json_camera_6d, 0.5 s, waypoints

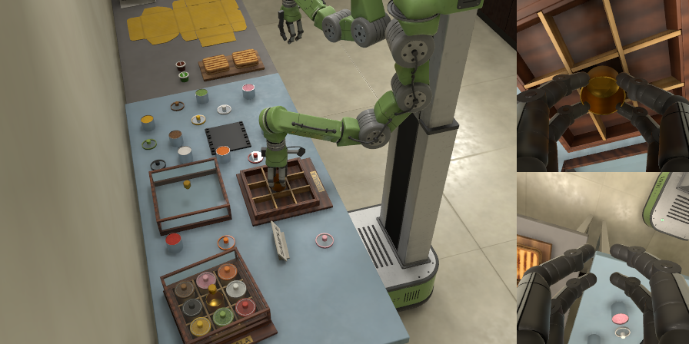R 133 -551 2332, 7 71 70, 54 56 -63, 15, tips 19 -16 147, 18 16 147, -18 15 147, -18 -15 147. L 67 22 1887, 7 71 70, -12 70 -70, 26, tips 19 21 145, 18 -22 146, -18 -22 146, -18 24 146. Base. Camera 1408, -7 -71 -70
{"right": {"position": [0.133, -0.551, 2.332], "rotation": [0.839, -0.421, 0.345, 0.540, 0.563, -0.626], "gripper": 0.015, "thumb": [0.019, -0.016, 0.147], "index": [0.018, 0.016, 0.147], "middle": [-0.018, 0.015, 0.147], "ring": [-0.018, -0.015, 0.147]}, "left": {"position": [0.067, 0.022, 1.887], "rotation": [0.990, 0.033, -0.135, -0.119, 0.703, -0.701], "gripper": 0.026, "thumb": [0.019, 0.021, 0.145], "index": [0.018, -0.022, 0.146], "middle": [-0.018, -0.022, 0.146], "ring": [-0.018, 0.024, 0.146]}, "base": [0.000, 0.000, 0.000]}

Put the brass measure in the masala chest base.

{"right": {"position": [0.133, -0.551, 2.332], "rotation": [0.839, -0.421, 0.345, 0.540, 0.564, -0.625], "gripper": 0.015, "thumb": [0.019, -0.016, 0.147], "index": [0.018, 0.016, 0.147], "middle": [-0.018, 0.015, 0.147], "ring": [-0.018, -0.015, 0.147]}, "left": {"position": [0.067, 0.032, 1.897], "rotation": [0.991, 0.036, -0.133, -0.119, 0.703, -0.701], "gripper": 0.027, "thumb": [0.019, 0.022, 0.145], "index": [0.018, -0.023, 0.146], "middle": [-0.018, -0.024, 0.146], "ring": [-0.018, 0.025, 0.146]}, "base": [0.000, 0.000, 0.000]}
